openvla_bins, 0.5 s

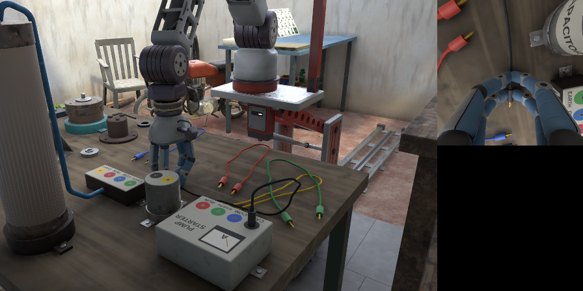R -97 73 835, 5 94 34, -75 26 -61, 0, tips 18 -2 147, 18 7 147, -18 10 145, -18 -10 145. Camera 395, -1 -93 -38

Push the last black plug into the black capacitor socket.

126 96 114 109 140 115 0 128 128 128 128 128 128 128 128 128 128 128 128
